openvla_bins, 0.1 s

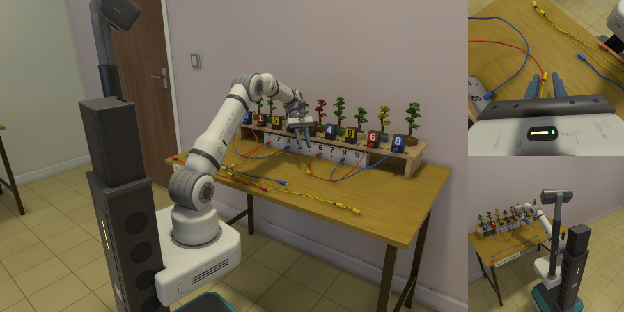R 295 -45 1331, 15 93 -34, -98 10 -16, 26. Base. Camera 568, -4 -93 -36

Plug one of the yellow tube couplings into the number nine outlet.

131 137 128 128 140 133 60 128 128 128
